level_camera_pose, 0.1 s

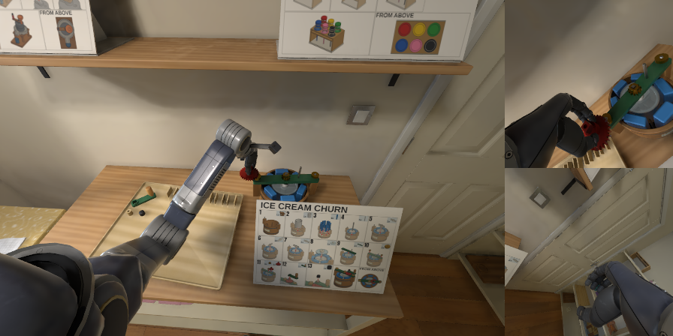R 471 319 115, 39 91 16, 52 -36 77, 41, tips 15 19 125, 21 75 126, 4 74 125, -12 74 122, -27 77 110. L -9 493 511, -1 100 -1, -21 -1 -98, 19, tips 15 -28 124, 23 -60 126, 6 -63 125, -10 -42 56, -22 -42 51. Base. Camera 1597, 0 69 72, 100 0 0
R618580279539591516552464577041t500500500i500500500m500500500r500500500l500500500 L498623378499600499479499402019t500500500i500500500m500500500r500500500l500500500 B500500500

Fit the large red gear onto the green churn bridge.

Rt500499500 L511620382500600500471500404004t500485495i499508497m500508497
